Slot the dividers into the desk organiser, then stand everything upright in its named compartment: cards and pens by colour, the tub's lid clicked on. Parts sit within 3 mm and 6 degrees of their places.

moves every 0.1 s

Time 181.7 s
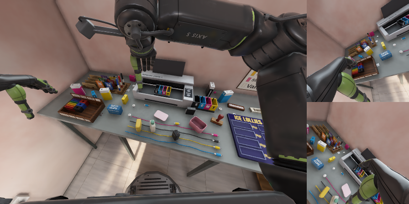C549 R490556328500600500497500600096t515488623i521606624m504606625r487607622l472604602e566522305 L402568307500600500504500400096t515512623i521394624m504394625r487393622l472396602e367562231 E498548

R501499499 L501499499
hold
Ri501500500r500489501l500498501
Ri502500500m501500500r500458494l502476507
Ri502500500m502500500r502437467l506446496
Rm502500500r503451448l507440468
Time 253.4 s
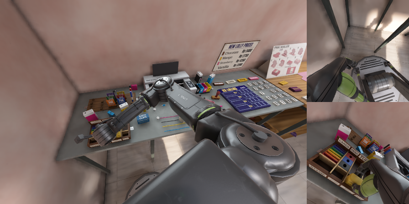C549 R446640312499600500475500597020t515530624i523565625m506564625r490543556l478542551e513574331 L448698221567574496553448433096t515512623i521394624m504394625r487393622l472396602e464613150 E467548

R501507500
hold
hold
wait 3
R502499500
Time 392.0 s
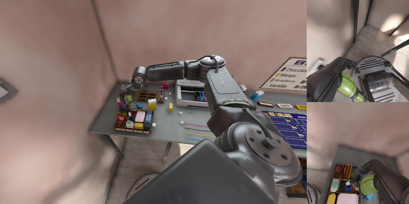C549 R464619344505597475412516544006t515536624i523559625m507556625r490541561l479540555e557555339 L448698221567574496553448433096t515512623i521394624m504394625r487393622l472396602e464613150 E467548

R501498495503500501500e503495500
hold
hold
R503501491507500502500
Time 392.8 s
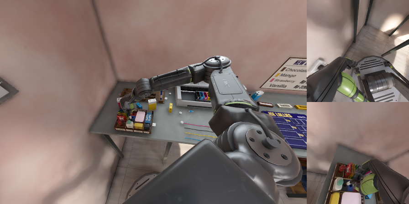C549 R466622338498600495411501546006t515536624i523559625m507556625r490541561l479540555e561555338 L448698221567574496553448433096t515512623i521394624m504394625r487393622l472396602e464613150 E467548

R501510496504500501500t500499500i500501500m500501500
R500506498t500497500i500503500m500503500
R500501499t500495500i500505500m500505500
R500492500t500496500m500507500r500500501l500500501
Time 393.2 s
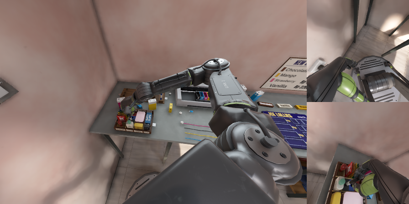C549 R466624337498600498411499546014t515532624i523563625m507560625r490541561l479540555e562557338 L448698221567574496553448433096t515512623i521394624m504394625r487393622l472396602e464613150 E467548

R501483501t500497500r500500502l500500502e503489500
R507478507t500498500i500501500l500499503e510485498
R515478514r500500502e518486495 Le500499501
R523483523t500498500m500501500r500500502l500500502e525489492
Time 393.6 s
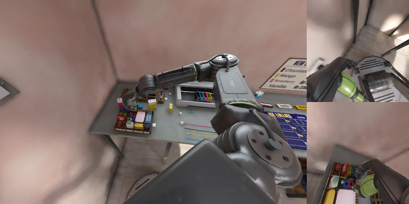C549 R470616341498600498411499546019t515530624i524564625m507564625r491541563l479539558e566553337 L448699221567574496553448433096t515512623i521394624m504394625r487393622l472396602e464613150 E467548

R530491529l500500502
R533495533501500500500r499500502
R535498534
R535499535501500499500r500499501
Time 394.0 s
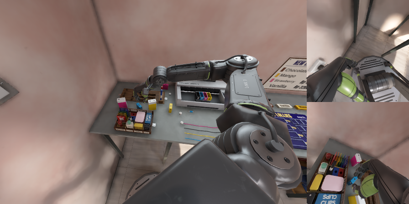C549 R485615355498600498411499546021t515529624i524564625m507565625r490541565l478539560e579552332 L448698221567574496553448433096t515512623i521394624m504394625r487393622l472396602e464613150 E467548

R534500535t500500501
R534501535
R535501535
R536500535501500499500
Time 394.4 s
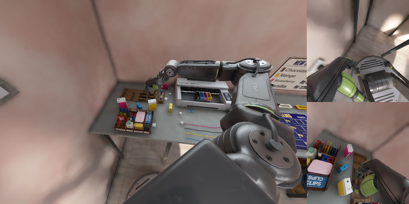C549 R500615371499600499411500547021t514529625i524564625m507565625r490540566l478539560e587553327 L448698221567574496553448433096t515512623i521394624m504394625r487393622l472396602e464613150 E467548

R535500535
R533501533
R530501531e503500497 Le500501500
R522500523501499499500e500499499
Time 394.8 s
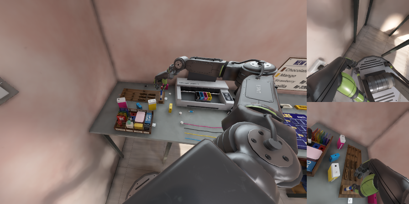C549 R514616384499600499411500547021t514529625i524564625m507565625r490540566l478539560e590554325 L448698221567574496553448433096t515512623i521394624m504394625r487393622l472396602e464613150 E467548

R514498515e500499500
R506499507501500500500
R501499502
hold
